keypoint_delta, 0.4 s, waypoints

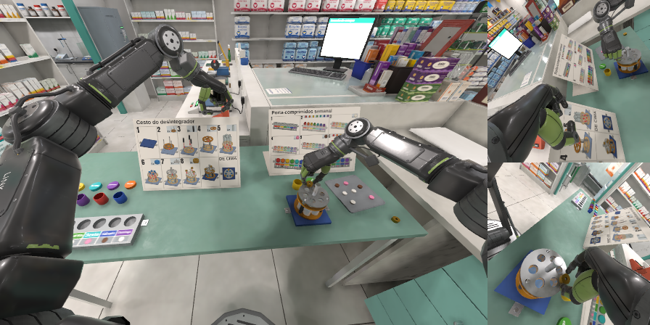R 243 443 403, 0 100 0, -100 0 -7, 12, tips 15 28 124, 16 66 125, 7 45 70, -10 42 62, -21 41 56. L -89 235 521, 0 100 0, -87 0 -49, 16, tips 17 -25 107, 17 -69 108, 7 -44 74, -10 -41 66, -21 -39 60. Base. Camera 557, 0 66 76, 100 0 0

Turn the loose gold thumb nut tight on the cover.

R500500500495499500504499500t484504500i515496500m500500499r500500500l500500500 L500500500496500498504500502t499500500i500501500m500500499r500500500l500500500 B500500500
